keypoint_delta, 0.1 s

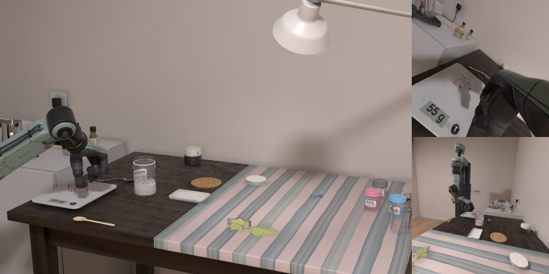R -348 541 1614, 3 100 8, 34 -9 94, 7, tips 22 38 128, 24 75 131, 8 53 89, -14 48 79. Camera 600, 0 24 97, 100 1 0

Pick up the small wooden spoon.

R523504459498500492501500500t500500500i500500500m500500499r500500500
